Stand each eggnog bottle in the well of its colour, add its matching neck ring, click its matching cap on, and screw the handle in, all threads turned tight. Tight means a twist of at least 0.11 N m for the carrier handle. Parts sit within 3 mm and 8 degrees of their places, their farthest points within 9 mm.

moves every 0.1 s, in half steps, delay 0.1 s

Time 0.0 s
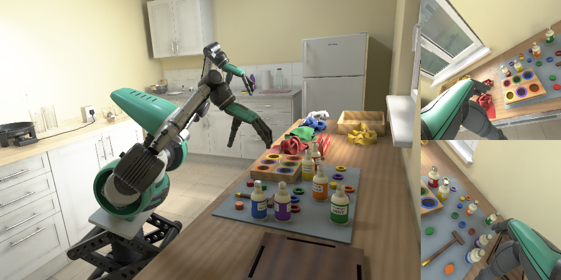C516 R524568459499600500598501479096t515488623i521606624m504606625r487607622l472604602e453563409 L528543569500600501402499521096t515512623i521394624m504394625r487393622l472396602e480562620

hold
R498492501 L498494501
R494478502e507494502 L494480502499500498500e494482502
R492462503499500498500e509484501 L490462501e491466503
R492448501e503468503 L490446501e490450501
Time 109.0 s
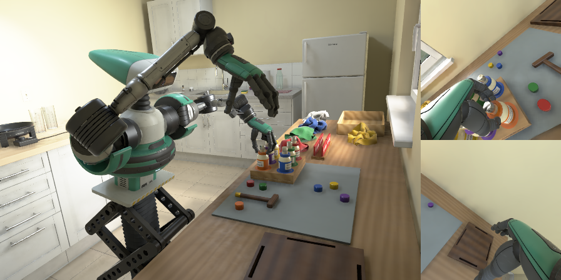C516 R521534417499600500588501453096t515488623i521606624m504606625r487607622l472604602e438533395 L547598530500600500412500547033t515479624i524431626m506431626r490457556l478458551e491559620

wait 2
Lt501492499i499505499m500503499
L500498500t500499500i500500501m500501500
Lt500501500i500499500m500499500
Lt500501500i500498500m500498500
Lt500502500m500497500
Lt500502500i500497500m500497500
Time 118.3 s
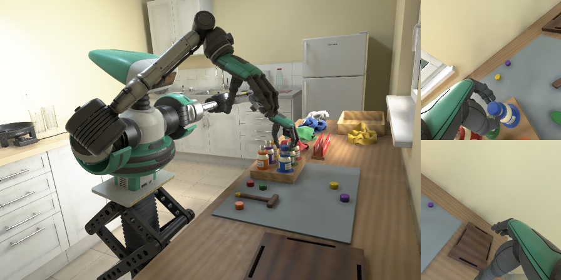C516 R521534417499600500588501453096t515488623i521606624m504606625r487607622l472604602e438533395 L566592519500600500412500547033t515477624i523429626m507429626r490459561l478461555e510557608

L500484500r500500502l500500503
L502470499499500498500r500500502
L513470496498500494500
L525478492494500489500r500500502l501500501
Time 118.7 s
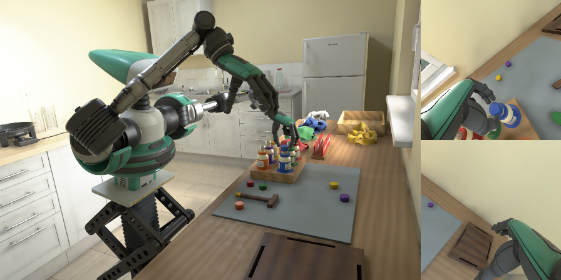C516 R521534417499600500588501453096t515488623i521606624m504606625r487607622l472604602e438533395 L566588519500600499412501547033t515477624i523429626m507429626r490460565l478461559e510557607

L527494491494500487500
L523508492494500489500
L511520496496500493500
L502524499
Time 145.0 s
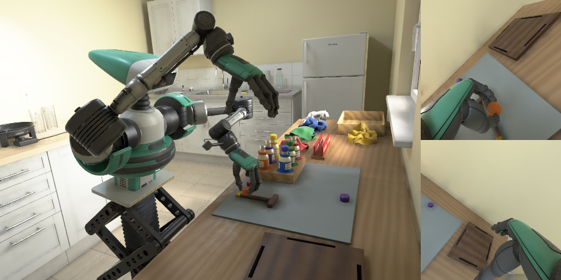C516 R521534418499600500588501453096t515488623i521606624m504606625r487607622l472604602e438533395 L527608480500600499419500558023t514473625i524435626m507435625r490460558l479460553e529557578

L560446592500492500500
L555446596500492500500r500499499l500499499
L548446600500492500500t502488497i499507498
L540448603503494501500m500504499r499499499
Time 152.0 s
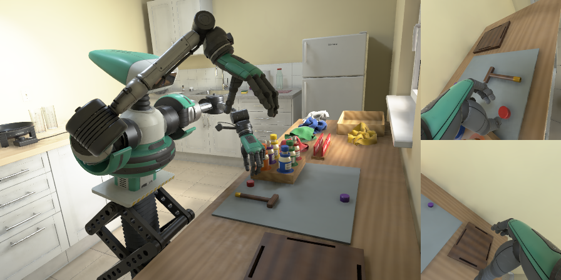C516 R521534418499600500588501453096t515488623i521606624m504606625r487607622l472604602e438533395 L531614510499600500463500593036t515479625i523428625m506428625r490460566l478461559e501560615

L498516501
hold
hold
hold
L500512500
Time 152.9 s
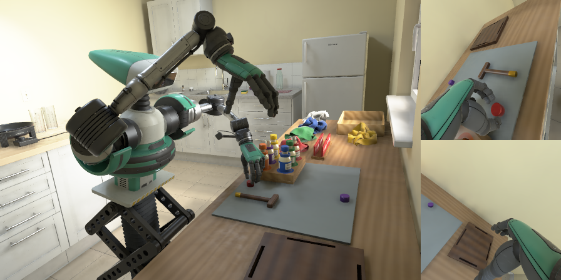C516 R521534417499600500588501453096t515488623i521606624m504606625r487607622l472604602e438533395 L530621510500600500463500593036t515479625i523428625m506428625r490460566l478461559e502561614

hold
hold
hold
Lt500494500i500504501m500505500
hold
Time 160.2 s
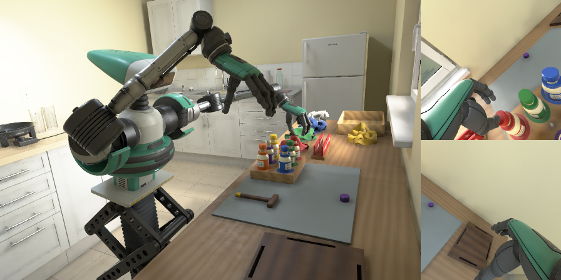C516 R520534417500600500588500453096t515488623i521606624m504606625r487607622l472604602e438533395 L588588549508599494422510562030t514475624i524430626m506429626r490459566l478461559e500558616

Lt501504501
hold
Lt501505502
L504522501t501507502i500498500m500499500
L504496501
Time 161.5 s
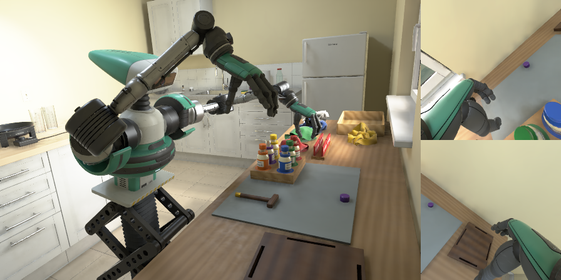C516 R521534417499600500588501453096t515488623i521606624m504606625r487607622l472604602e438533395 L593588526505600496419506558036t515479624i524428626m506428626r490459566l478461559e517560601

L520530388501492502500
L519534386503494503500
L521534386503494503500
L521534386503494501500
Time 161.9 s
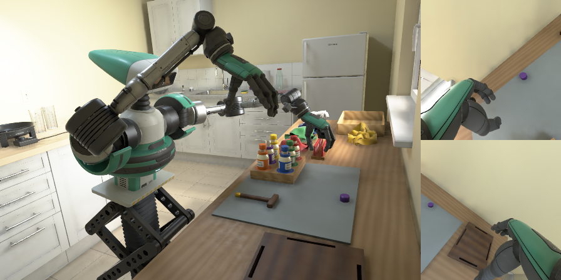C516 R521534418499600500588501453096t515488623i521606624m504606625r487607622l472604602e438533395 L598596500502600498416503554036t516479625i524428626m506428626r490459566l478461559e528561583

L522534388501492502500
L520534388501492502500e527502390
L519542393503492501500
L520554401503494501500
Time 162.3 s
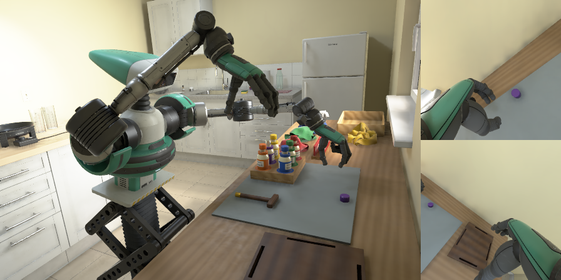C516 R521534418499600500588501453096t515488623i521606624m504606625r487607622l472604602e438533395 L602602480500600499413501550036t516479625i524428626m506428626r490459566l478461559e533562561

L514568426501496502500
L510566459
L504550488499498498500
L502524499
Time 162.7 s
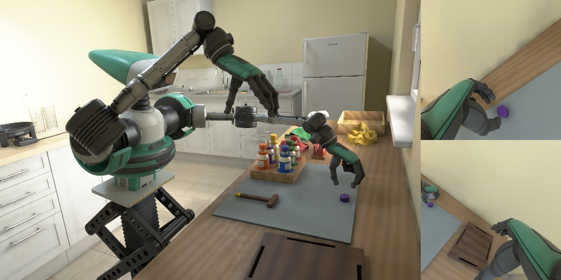C516 R521534417499600500588501453096t515488623i521606624m504606625r487607622l472604602e438533395 L604615467499600500412499548036t516479625i524428626m506428626r490459566l478461559e533567549

hold
hold
hold
L501514502
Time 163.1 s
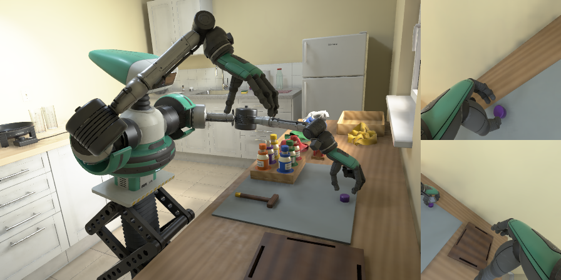C516 R521534417499600500588501453096t515488623i521606624m504606625r487607622l472604602e438533395 L604616467500600500412500547036t516479625i524428626m506428626r490459566l478461559e533567549

L499528504
L499538504
L499534503
L498522501
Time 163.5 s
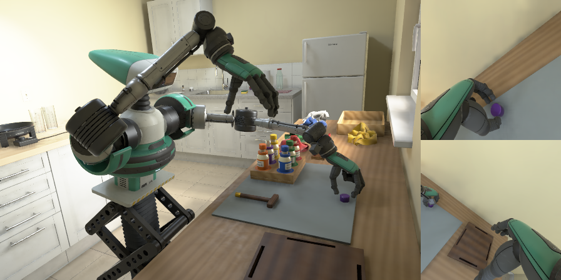C516 R521534418499600500588501453096t515488623i521606624m504606625r487607622l472604602e438533395 L604623468500600500412500547036t516479625i524428626m506428626r490459566l478461559e533570549

L498508501
hold
hold
Lt499495500i500506500m500506500
hold
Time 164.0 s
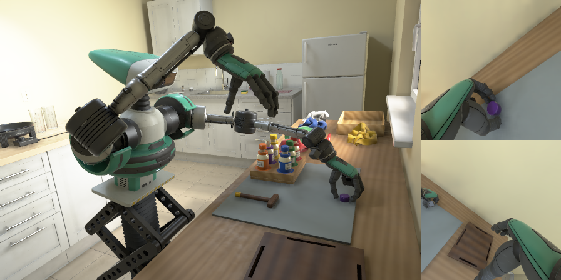C516 R521534417499600500588501453096t515488623i521606624m504606625r487607622l472604602e438533395 L604624468500600500412500547034t515478625i524429626m506429626r490459566l478461559e533571549

Lt500495500i500507500m500506500
Lt500495500i500507500m500506500
Lt500499500i500507500m500506500
Lt500496499i499503499m500502499
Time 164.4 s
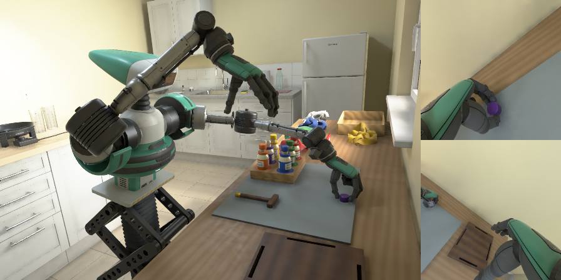C516 R521534417499600500588501453096t515488623i521606624m504606625r487607622l472604602e438533395 L604624468500600500412500547025t515475625i524435626m506435626r490459566l478461559e533571549

Lt501491497i499503498m500502498r500500499l501500499
Lt502485496i499503498m500503498r500500497l501500497
L500486500i499505498m500504498
L500462500i499507498m500506498r500500497
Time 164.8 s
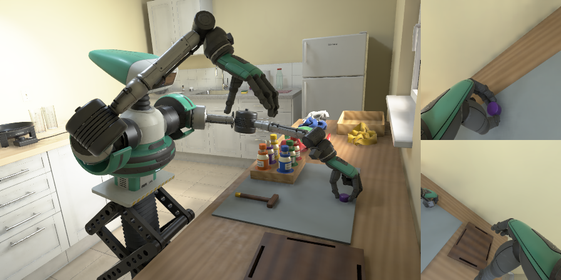C516 R521534417499600500588501453096t515488623i521606624m504606625r487607622l472604602e438533395 L604624468500600500412500547023t515473624i524435626m507435626r490459564l479461557e533571549

L496428506t501489498r500500497l501500498e504466513
L489402516l501499498e507454527
L478394537r500500497l500500498
L464404556501496502500t501488497m499505498l500500498
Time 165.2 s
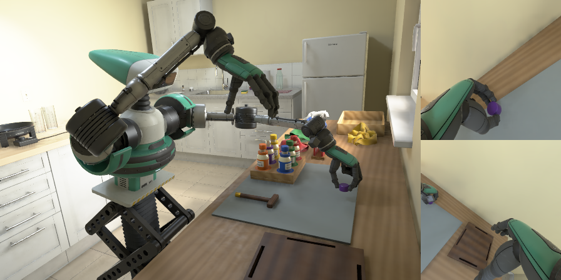C516 R521534417499600500588501453096t515488623i521606624m504606625r487607622l472604602e438533395 L603609470500600500412500547023t515474624i524435625m507436625r490460561l479460555e534563555

L453422574501494502500r500499497l500500498
L445440588501494502500
L440454598501494502500
L438458598501494502500r500499498l500499499e467486605
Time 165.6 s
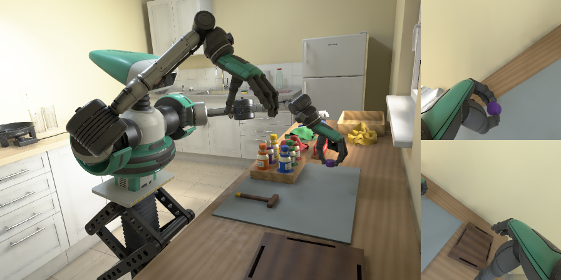C516 R521534417499600500588501453096t515488623i521606624m504606625r487607622l472604602e438533395 L593594485500600500410500544023t515473624i524435625m506436625r490459558l479460553e531560574

L438460598501494502500e461484599
L438458598501494502500
L436460601501494502500t500488497r499499499l500499499
L438462598501494502500
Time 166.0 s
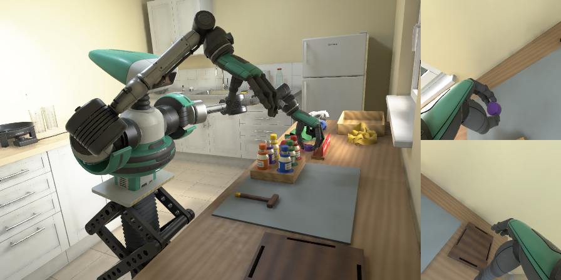C516 R521534418499600500588501453096t515488623i521606624m504606625r487607622l472604602e438533395 L581586505501600499408501540023t515473624i524435625m506436625r490458556l478459552e522557593

L438460598501494502500
L438460598501494502500
L438460600501494502500
L438460600501494502500
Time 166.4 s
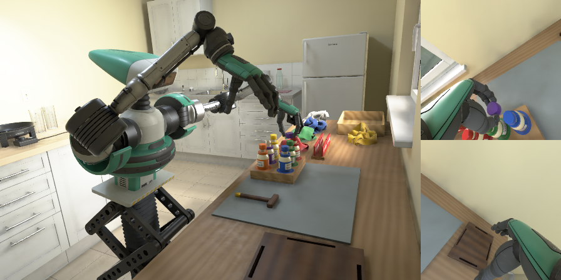C516 R521534417499600500588501453096t515488623i521606624m504606625r487607622l472604602e438533395 L568578524501600499407501536023t514473624i524435625m506436625r489457556l478458551e508556609

L439480596501494502500
L443512590501494502500e402508560
L457544569e412514546
L477558539501498502500
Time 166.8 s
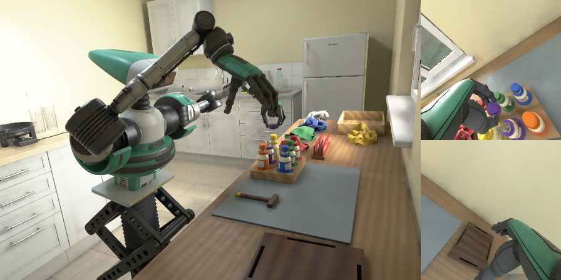C516 R521534417499600500588501453096t515488623i521606624m504606625r487607622l472604602e438533395 L557576543500600499405501532023t514473624i524435625m506436625r489457556l478458551e489557621

L492548513
L499528503
hold
hold
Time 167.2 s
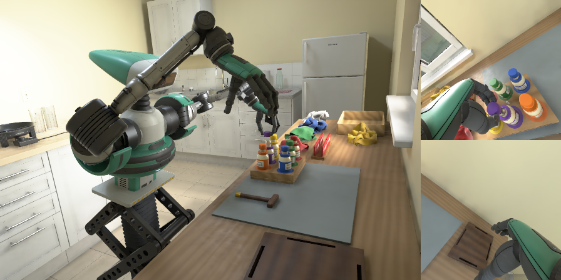C516 R521534417499600500588501453096t515488623i521606624m504606625r487607622l472604602e438533395 L555585546500600500405500531023t514473624i524435625m506436625r489457556l478458551e485558623

L498498501
L498500501
L500510500
L502522499
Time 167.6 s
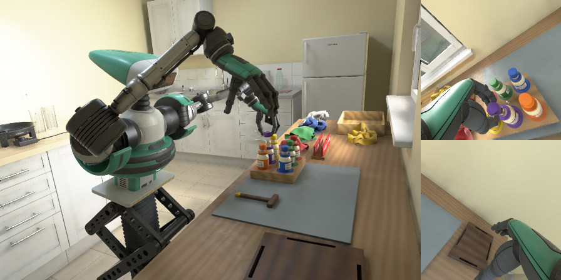C516 R521534418499600500588501453096t515488623i521606624m504606625r487607622l472604602e438533395 L555586546500600500405500531023t514473624i524435625m506436625r489457556l478458551e485558623

L502526499
L500526500
L500522500
L498520501
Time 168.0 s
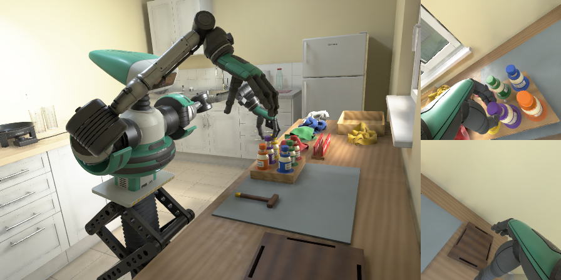C516 R521534418499600500588501453096t515488623i521606624m504606625r487607622l472604602e438533395 L555590546500600500405500532023t514473624i524435625m506436625r489457556l478458551e484558623

hold
L500504500
L500500500t502488497r500499500
hold
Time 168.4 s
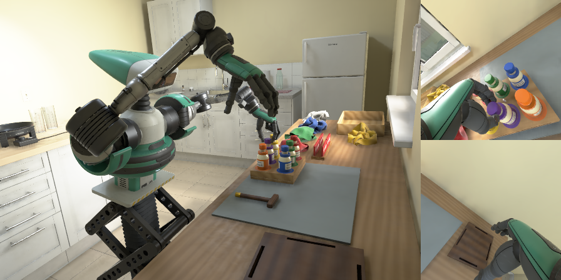C516 R521534417499600500588501453096t515488623i521606624m504606625r487607622l472604602e438533395 L555592546500600500405500532023t514473624i524435625m506436625r490457556l478458551e483558623

hold
Lt501494499i499503499m500503499
Lt499500500i500501500m500500501r500501500
L500498500t499501500i500499500m500499500
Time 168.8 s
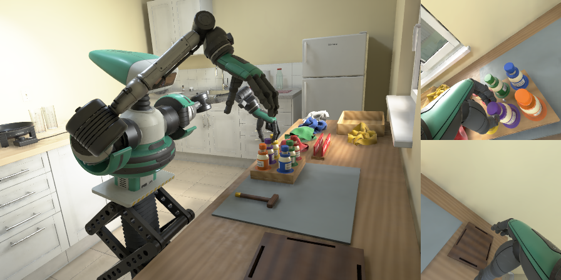C516 R521534417499600500588501453096t515488623i521606624m504606625r487607622l472604602e438533395 L555592546500600500405500532024t515474624i524435625m506435626r490457556l478458551e483558623

Lt500501500i500498500m500498500
Lt500502500i500498500m500498499
Lt500503500i500497500m500497500
Lt500503500i500497500m500497500
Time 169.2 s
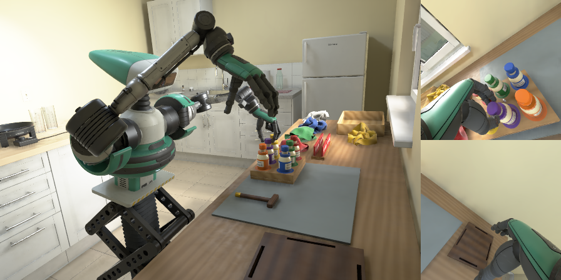C516 R521534417499600500588501453096t515488623i521606624m504606625r487607622l472604602e438533395 L555592546500600500405500532029t514476624i524432626m506432625r490458556l478458551e484558623

Lt500501500i500497500m500497500r500501503l500501503
Lt501500500r500501504
Lr500503505l501502506
Lr500501506l501501503
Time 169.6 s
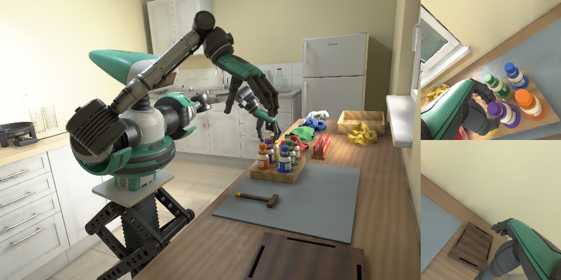C516 R521534418499600500588501453096t515488623i521606624m504606625r487607622l472604602e438533395 L555592546500600500405500532033t515477624i524429626m506430625r490459560l478460554e484558623

Ll500500503
L498490501r500499503l500500502
L498476501r500500502
L506468500499500496500r500500502
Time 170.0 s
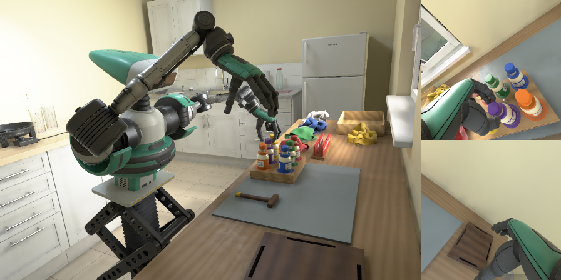C516 R521534418499600500588501453096t515488623i521606624m504606625r487607622l472604602e438533395 L555590546500600500405500531033t515477624i524429626m506429625r490460565l478460558e484558623

L518470498497500491500l501500501
L526484496496500487500
L526500496496500487500
L518516498497500491500l500501501
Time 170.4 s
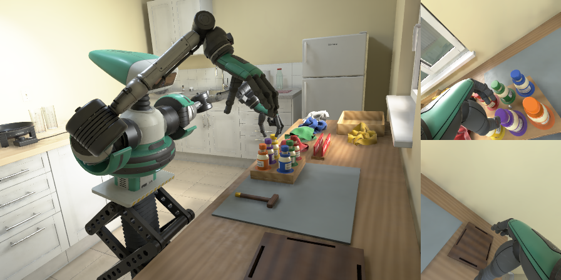C516 R521534417499600500588501453096t515488623i521606624m504606625r487607622l472604602e438533395 L559586545507600497405508531033t515477624i524429626m506429625r490460566l479460559e484558623

L508524499
L500526500
L498534501
L501536502
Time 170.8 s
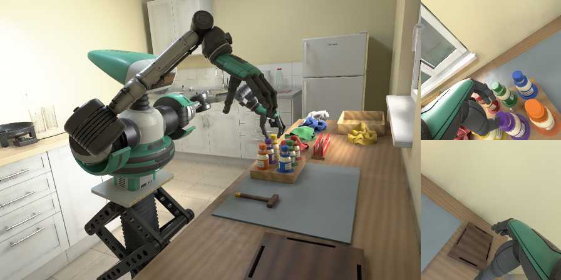C516 R520534417500600500588501453096t515488623i521606624m504606625r487607622l472604602e438533395 L560588545509599496406510531031t514476624i524429626m506429625r490460566l478461560e484557623

hold
hold
Lt502504502
Lt502505502
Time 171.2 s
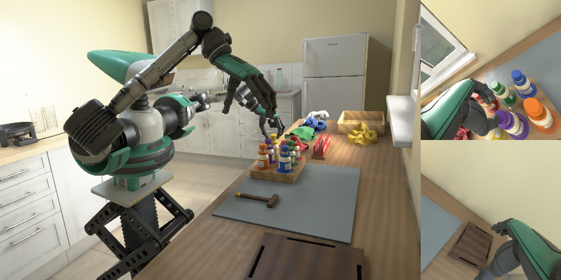C516 R520534417499600500588501453096t515488623i521606624m504606625r487607622l472604602e438533395 L559588546509600496406509531030t514474623i524429626m506429625r490460566l478461560e483557623

L506528500t502509503i499497500m500497500
L506508500t502516502i499491500m500491500
L504484499t503525502i500486500m500486500
L501462497t503533499i500483500m500483500
L497444491t501527498i500483500m500482500
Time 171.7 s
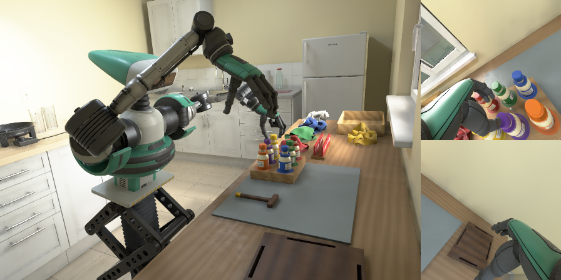C516 R522534417499600500588501453096t515488623i521606624m504606625r487607622l472604602e438533395 L561585545508600497405509531066t517497625i524415626m506416626r490460566l478461560e485558623

L491440472501506496500t499514499i500485500m500483500
L487446454501512497500t498502500i500489500
L491468454504524499500
L494488464504534499500t499497501
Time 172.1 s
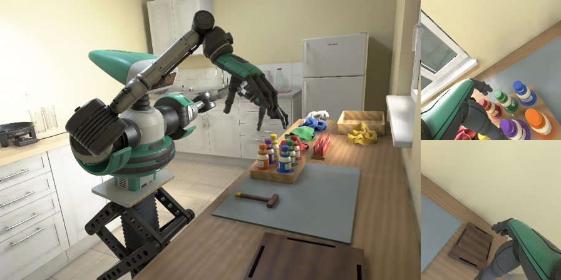C516 R521534417499600500588501453096t515488623i521606624m504606625r487607622l472604602e438533395 L559575538510599497409510539095t515509624i524398626m506399626r490460566l478461560e492557620

L494502468503538497500
L490506463501540497500
L489510453504540499500
L488514445504540499500
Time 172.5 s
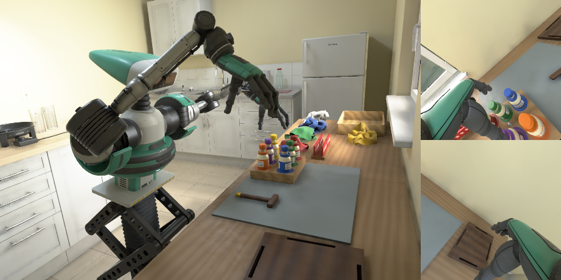C516 R521534418499600500588501453096t515488623i521606624m504606625r487607622l472604602e438533395 L557576531510599497423510563094t515508624i524399626m506399626r490460566l478461560e495557618

L489516441503540497500
L489516441501540497500
L488514443503540497500
L488514443504538499500
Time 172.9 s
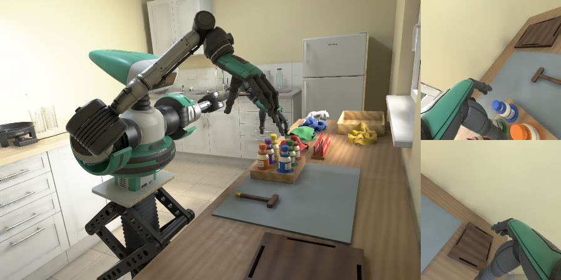C516 R521534417499600500588501453096t515488623i521606624m504606625r487607622l472604602e438533395 L555579520510599496441509580094t515508624i524399626m506399626r490460566l478461560e502557614

L487514441504538499500
L489514441502540499500e541496470
L487514441501540497500
L488512443503540497500
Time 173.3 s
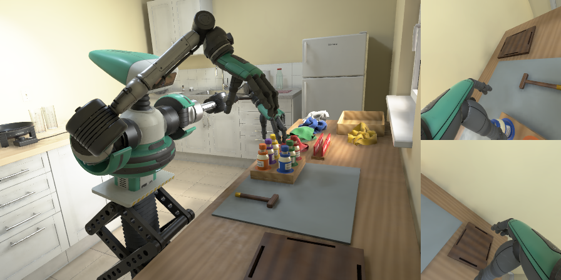C516 R521534417499600500588501453096t515488623i521606624m504606625r487607622l472604602e438533395 L553582508510599496465507593094t515508624i524399626m506399626r490460566l478461560e510557607

L486516444503540497500
L489514442503540497500
L489514441502538499500
L487514441504538499500
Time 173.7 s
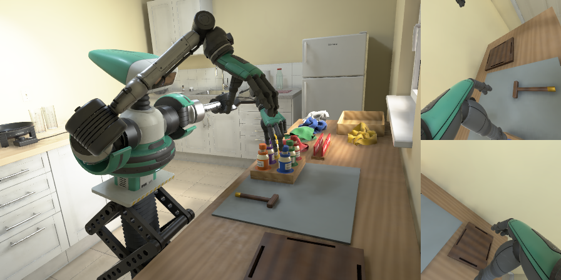C516 R521534417499600500588501453096t515488623i521606624m504606625r487607622l472604602e438533395 L550585495510599495496505600094t515508624i524399626m506399626r490460566l478461560e519558598

L488514445503540497500
L489514447503540497500e533500447
L489514453502540499500
L491516461504538499500
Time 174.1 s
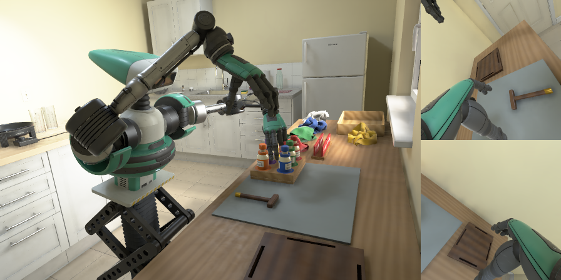C516 R521534417499600500588501453096t515488623i521606624m504606625r487607622l472604602e438533395 L547588484510599495524503597094t515508624i524399626m506399626r490460566l478461560e526558587

L494516468503538497500
L493520471503538497500
L492538463501528497500
L491564453502516499500
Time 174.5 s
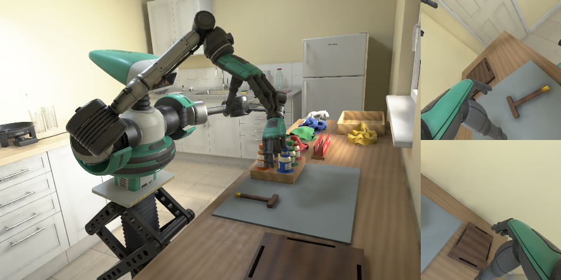C516 R521534418499600500588501453096t515488623i521606624m504606625r487607622l472604602e438533395 L546593478510599494547500588094t515508624i524399626m506399626r490460566l478461560e530561578

L493592460500506500500
L494604475e502532487
L497592491
L499568498
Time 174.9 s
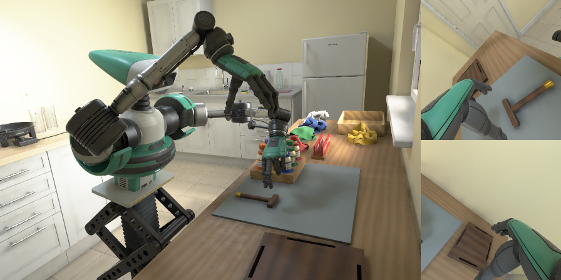C516 R521534417499600500588501453096t515488623i521606624m504606625r487607622l472604602e438533395 L545610472510599494549500587094t515508624i524399626m506399626r490460566l478461560e531567573

L501536502
hold
L500500500
hold
